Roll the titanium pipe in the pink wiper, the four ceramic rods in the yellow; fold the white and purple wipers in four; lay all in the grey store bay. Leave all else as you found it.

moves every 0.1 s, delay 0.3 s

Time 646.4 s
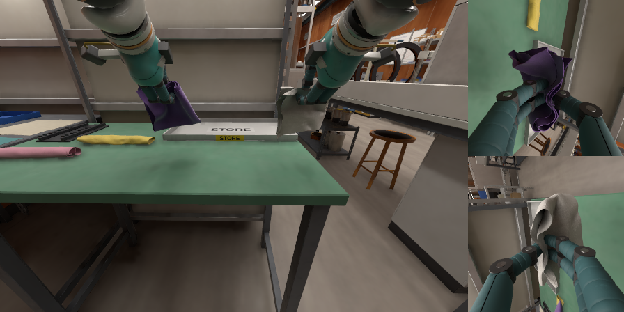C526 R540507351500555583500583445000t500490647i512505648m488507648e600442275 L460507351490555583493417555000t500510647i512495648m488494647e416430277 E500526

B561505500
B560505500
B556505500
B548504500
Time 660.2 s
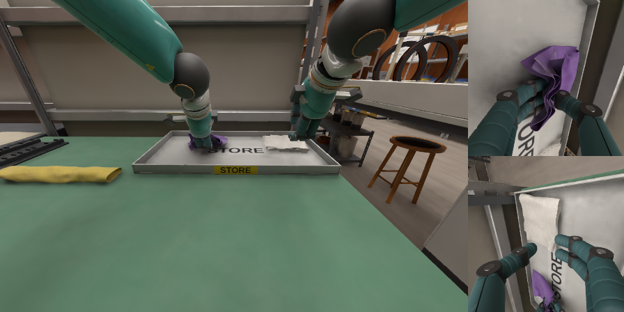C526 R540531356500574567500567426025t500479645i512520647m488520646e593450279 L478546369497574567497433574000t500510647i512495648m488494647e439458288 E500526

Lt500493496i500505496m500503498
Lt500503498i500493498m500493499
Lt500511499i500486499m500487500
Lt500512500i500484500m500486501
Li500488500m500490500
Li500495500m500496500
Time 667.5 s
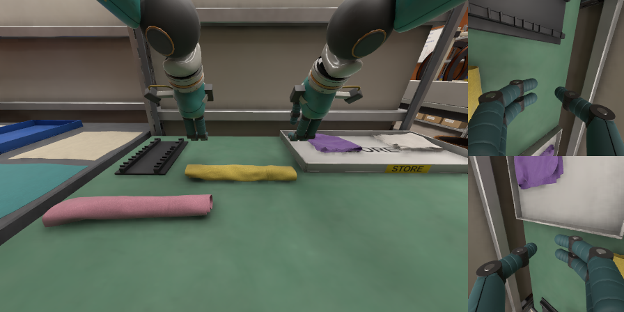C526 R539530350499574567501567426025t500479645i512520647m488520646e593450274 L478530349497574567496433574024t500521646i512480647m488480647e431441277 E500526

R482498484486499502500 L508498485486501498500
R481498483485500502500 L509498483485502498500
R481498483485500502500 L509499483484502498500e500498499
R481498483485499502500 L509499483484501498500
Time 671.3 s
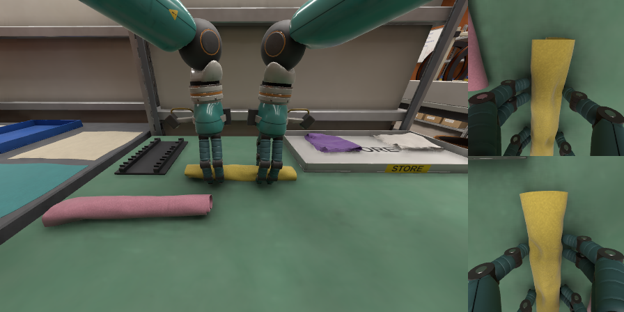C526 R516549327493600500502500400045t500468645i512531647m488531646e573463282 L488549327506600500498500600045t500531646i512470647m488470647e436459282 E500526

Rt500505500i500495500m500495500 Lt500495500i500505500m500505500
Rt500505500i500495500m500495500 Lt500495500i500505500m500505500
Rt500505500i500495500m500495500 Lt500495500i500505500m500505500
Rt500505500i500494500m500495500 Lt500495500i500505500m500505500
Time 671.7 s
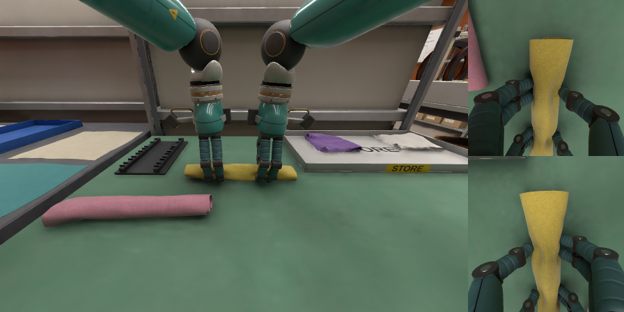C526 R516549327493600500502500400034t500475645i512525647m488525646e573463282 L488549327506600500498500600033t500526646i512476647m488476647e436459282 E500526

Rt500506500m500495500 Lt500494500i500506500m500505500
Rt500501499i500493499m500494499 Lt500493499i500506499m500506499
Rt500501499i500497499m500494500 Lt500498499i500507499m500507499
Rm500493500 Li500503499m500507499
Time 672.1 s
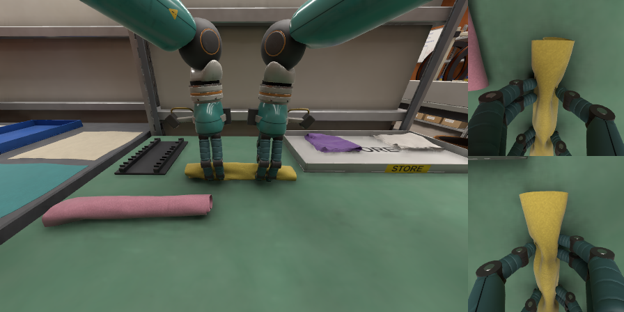C526 R516548327493600500502500400027t500477646i512522647m488521647e573463282 L489548327506600500498500600025t500522646i512480647m488480647e436459282 E500526

Lm500507499
Ri500498499m500497499 Lm500507499
Rt500507498i500495498m500494497 Lt500494498i500504498m500504498
Rt500511497i500492498m500491497 Lt500491497i500506498m500506497
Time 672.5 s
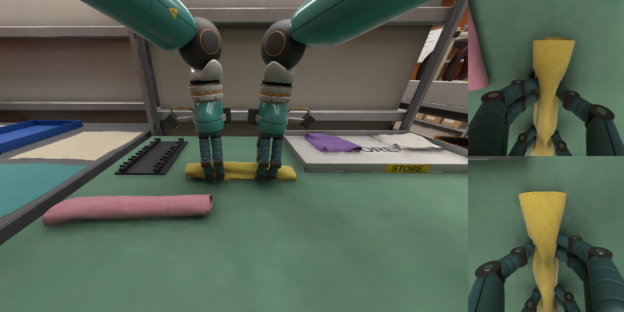C526 R516548327493600500502500400027t500475646i512520647m488519648e573463282 L489548327506600500498500600024t500523647i512481648m488482647e436459282 E500526

Rt500513496i500491497m500490496
Rt500510497i500493498m500492497 Lm500506498
Rt500507498i500495499m500494498
hold
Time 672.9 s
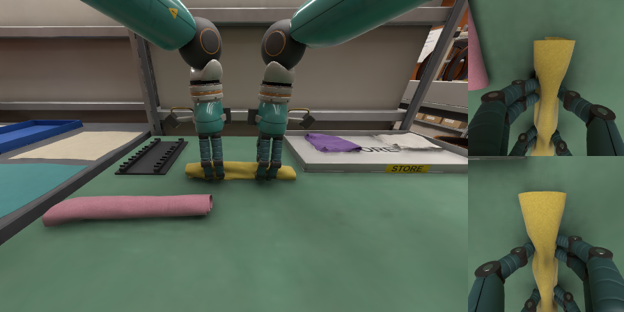C526 R516548327493600500502500400026t500476646i512519647m488519647e573463282 L489548327507600500498500600023t500522646i512483647m488483647e436459282 E500526

hold
hold
hold
hold
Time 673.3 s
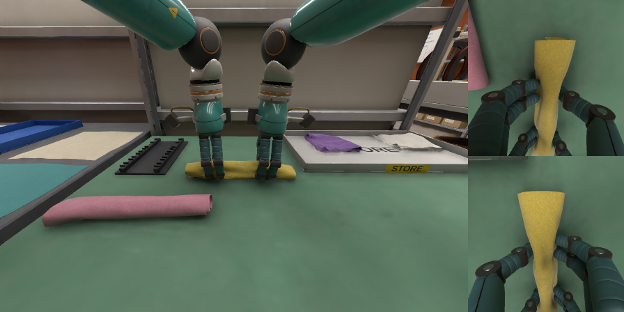C526 R516548328493600500502500400024t500477646i512519647m488518647e573463282 L489548327507600500498500600021t500522646i512483647m488484647e436459282 E500526

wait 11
R500501500 L499501500
R500500500 L499500500
R500499501 L500499500
R500499500 L500499500
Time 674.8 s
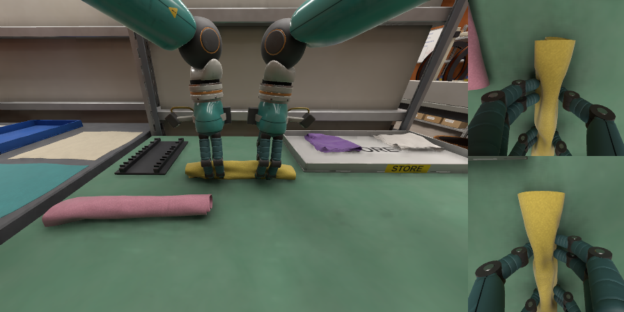C526 R516548328493600500502500400024t500477646i512519647m488518647e573463282 L489548327507600500498500600021t500521646i512483647m488484647e436459282 E500526

R500499500 L500499500t500495499i500504499
R500499500i500496499m500496499 L500498500t500495499i500504499m500504499
R500498500t500504499i500496499m500496499 L500498500t500495499i500505499m500505499
R500498500t500504499i500496499m500496499 L500498500t500495499i500505499m500505499
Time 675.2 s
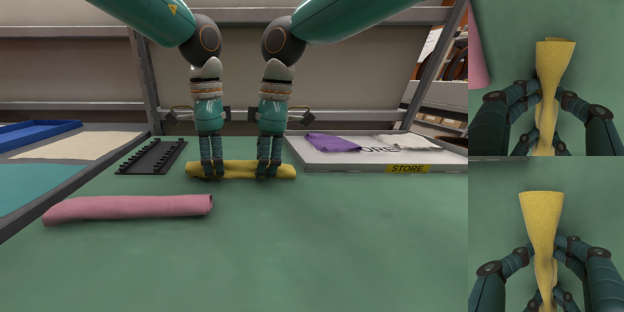C526 R516547328493600500502500400020t500480645i512517647m488516646e573462282 L488547327506600500498500600015t500517644i512485646m488486646e435458282 E500526

R500498500t500504499i500496499m500496499 L500498500t500495498i500505498m500505498
R500498500t500505499i500496499m500496499 Lt500495499i500505499m500505499
R500498500t500505499i500495499m500495499 L500499500t500496499m500504499
R500498500t500505499i500495499m500495499 L500498500
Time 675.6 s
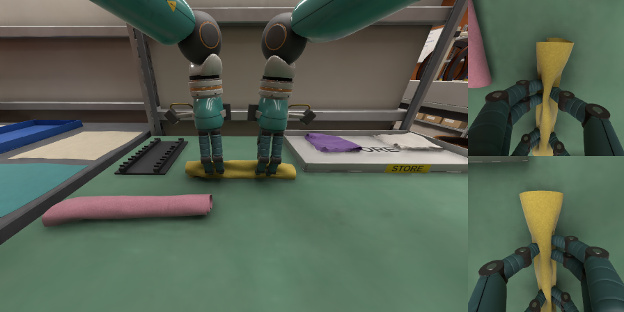C526 R516546327493600500502500400012t500484644i512514646m488512645e574462282 L488546327506600500498500600006t500512644i512489645m488490645e435458282 E500526

R500497500t500504499 L500497500t500496499i500504499m500504499
R500496500t500504499i500496499m500496499 L500496500m500504499
R500495500t500504499i500496499e499494499 L500494500t500496499i500503499m500504499
R500493500m500497500 L499492500i500503499m500504499
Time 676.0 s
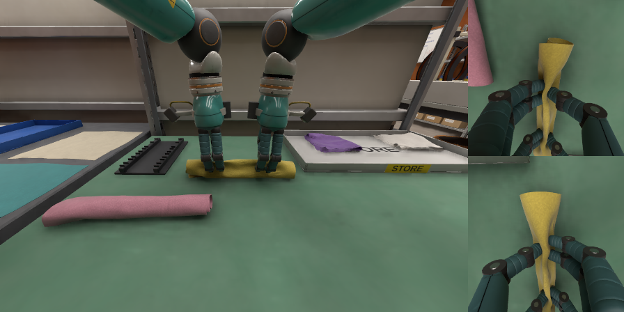C526 R516545328493600500502500400003t500488643i512510645m488508644e574461282 L489545327506600500498500600000t500509643i512493645m488493645e435457281 E500526

R500491500t500503499i500497499 L499491500
R501491500t500503499m500496499 L500491500t500496498i500503499m500504499
R501490500t500503499i500497500 L500490500
R500489500 L500489499i500504499
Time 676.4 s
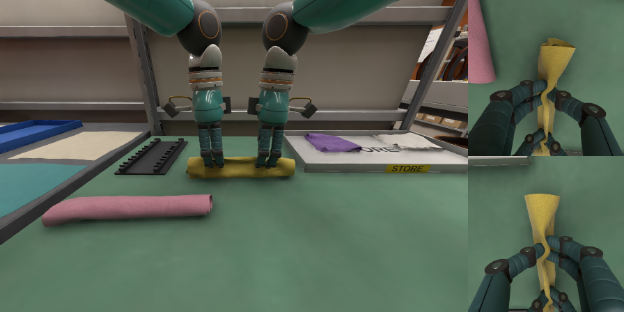C526 R516543328493600500502500400000t500491643i512506644m488506644e574459282 L488543327506600500498500600000t500508643i512494644m488494645e435456281 E500526

R500489500t500504499m500496499 L500489499t500495498
R500490500i500498499 L500490500m500504498
R500492500m500495499 L500492501
R500496500t500505498i500497499m500495498
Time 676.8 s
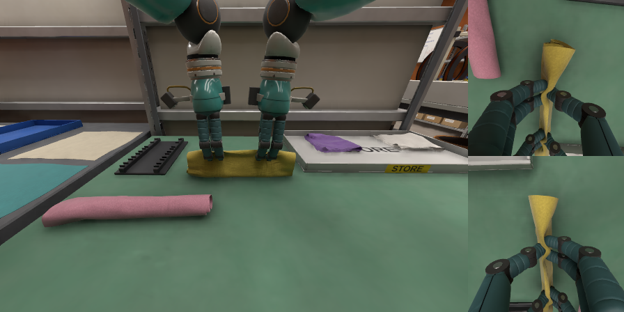C526 R516538328493600500502500400000t500492643i512505644m488505645e574457281 L488538327506600500498500600000t500508643i512495644m488495645e434453281 E500526

L499499500m500504499
Rm500495498
L500500500
hold
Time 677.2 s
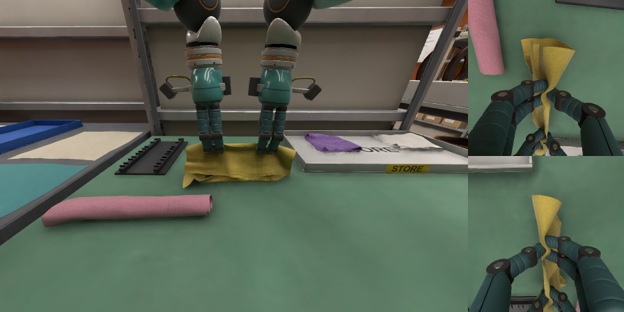C526 R516535328493600500502500400000t500492643i512505645m488505646e575455281 L489535327506600500498500600000t500508643i512495645m488495645e434451280 E500526

hold
hold
hold
hold
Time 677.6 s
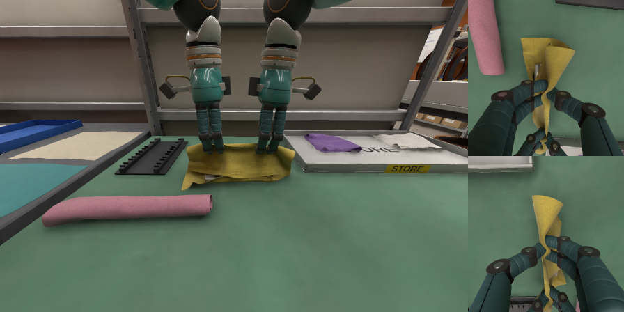C526 R516535328493600500502500400000t500492643i512505645m488505646e575455281 L488535327506600500498500600000t500508643i512495645m488495645e434451280 E500526

hold
R500500503502500501500 L500500503502500499500
R500500506505501501500 L500500506505500499500
R500500509508501502500 L499501510508500499500m500504498e497493498
R501500512509501502500 L499501512510499498500e497492498
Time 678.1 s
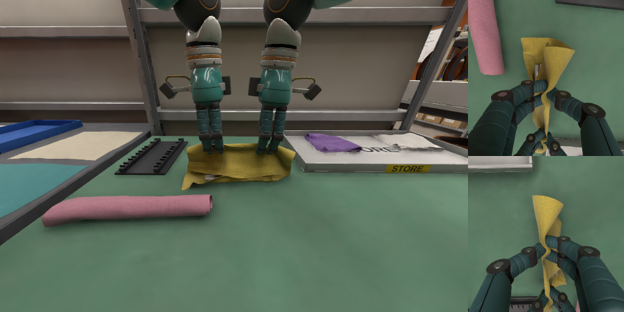C526 R516535328493600500502501400000t500492643i512505645m488505646e575455281 L489535327507600501498500600000t500508643i512495645m488495645e434451280 E500526

R501501512510501502500 L499501513510499498500
R500502512511501502500e504494498 L499502512510499498500
R500503512511501502500e503495498 L499504512511499498500
R500504512510501502500e503498499 L500504512511499498500
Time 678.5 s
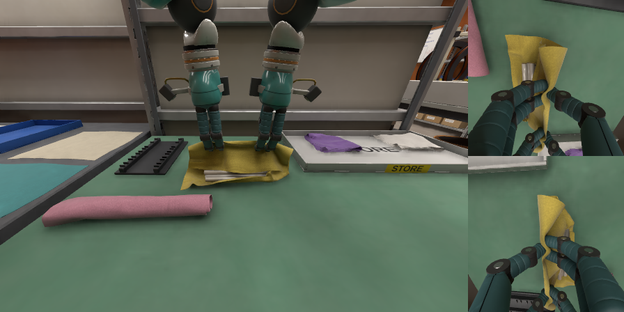C526 R516535332490599512501512401000t500492643i512505645m488505646e577454280 L488535332509599513497487599000t500508643i512495645m488495645e432449280 E500526

R501505512510501502500e502500499 L500505512510498499500
R500508510509501502500e501501500 L499507511509498499500
R500505508507501502500 L499505509508499499500
R500505505505501501500 L499505505505500499500
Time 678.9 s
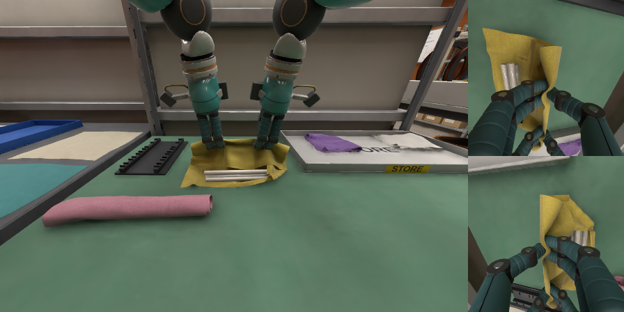C526 R516537338488595528499528404000t500492643i512505645m488505646e578453280 L488537337511595528495472596000t500508643i512495645m488495645e431447279 E500526

hold
R500500501
L500501500
hold
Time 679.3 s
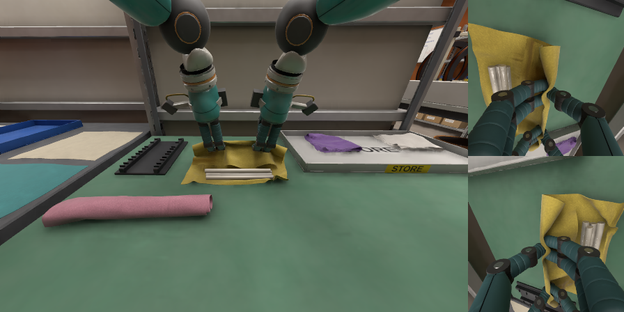C526 R516539341486592537497537407000t500492643i512505645m488505646e579453280 L488539341512592537493463593000t500508643i512495645m488495645e432447279 E500526

hold
hold
R500501502501500500500 L500501502502499501500
R500503505503500499500 L500503505503499501500
R501505507504501499500 L500505507503500501500
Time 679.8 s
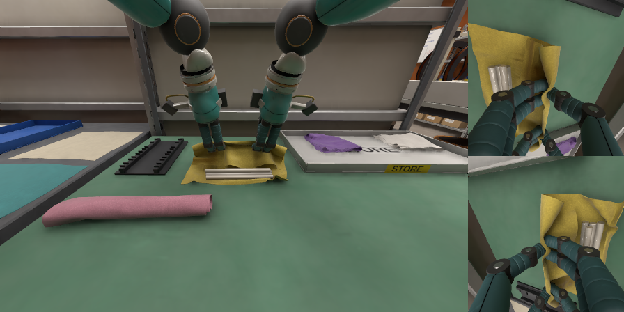C526 R516539341486592537497537407000t500492643i512505645m488505646e578453280 L488539341512592537493463593000t500508643i512495645m488495645e432447279 E500526

R500506508504501499500 L500506509504500501500
R499506509505500498500 L500506510505499502500
R500506509505500498500 L499506509505499502500
R500507509505501499500 L500506509505499501500
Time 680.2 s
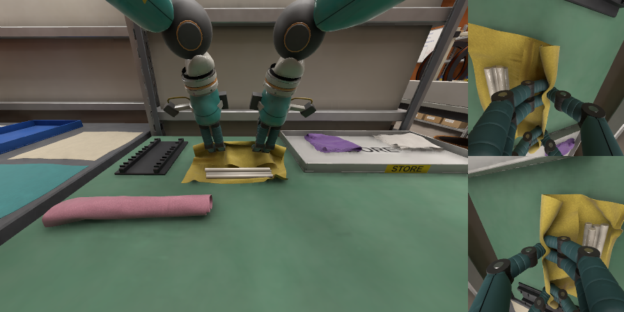C526 R516540343487591540497540409000t500492643i512505645m488505646e577454280 L488540343511591540493460591000t500508643i512495645m488495645e434448279 E500526

R500507509505501499500 L500506509505499501500
R500507509504501499500 L500506509505500502500
R500506509504500499500 L500506509504500501500
R500505507503500499500 L500505507503500501500
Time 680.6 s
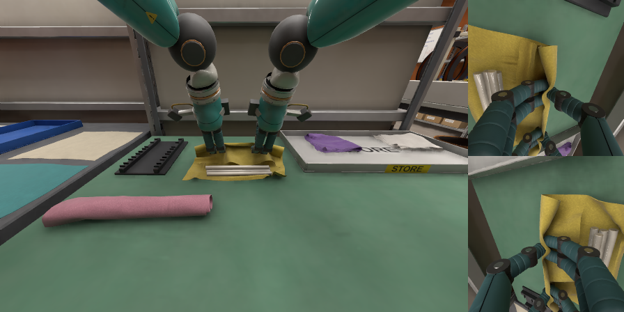C526 R516543347490588547497547412000t500492643i512505645m488505646e575456281 L488543347508588547493454588000t500508643i512495645m488495645e437450280 E500526

R500503505502500499500 L500503505503500501500
L500501503
R501501500501500500500 L500501501
hold
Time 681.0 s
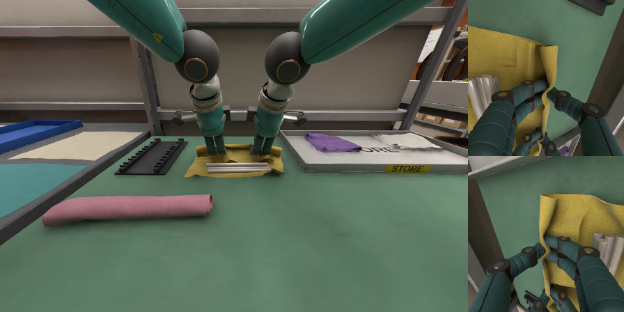C526 R516545351491585552497552414000t500492643i512505645m488505646e573459282 L488545351507585552494448585000t500508643i512495645m488495645e440452281 E500526

hold
R500500500
hold
Rt500501500i500501500m500499499 Lt500499499i500499500m500500499
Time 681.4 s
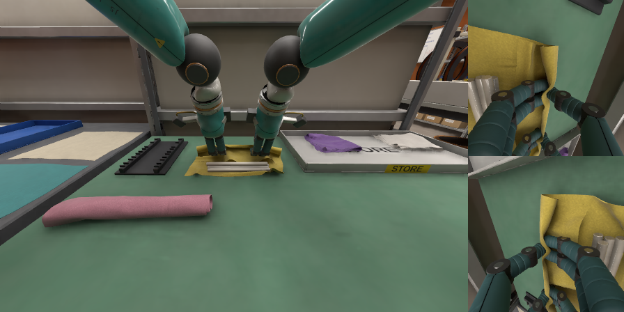C526 R516546352491584553498553415000t500492643i512505645m488505646e573459282 L488546351506584553494447585000t500508643i512495645m488495645e440453281 E500526

Rt500493501i500509501m500508500 Lt500506501i500492501m500492501
Rt500489502i500514502m500513501 Lt500511502i500487502m500487501
Rt500489502m500513501 Lt500511502i500488502m500487502
Ri500508501 Li500492501
hold
L500500500
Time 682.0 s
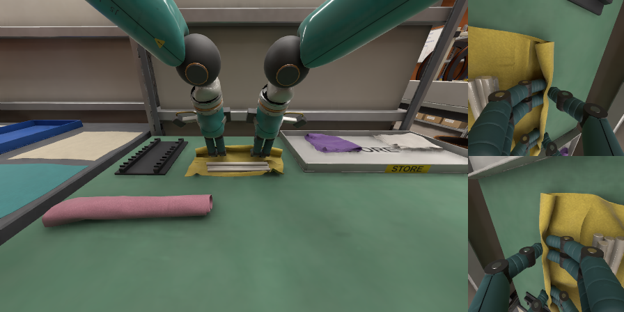C526 R516546352491584553497553415007t500487644i512511646m488510646e573459282 L488546351506584553494447585007t500513644i512489645m488489646e440453281 E500526

hold
R500500501
L500500501
R499500502 L500500502
R500500503 L500500502
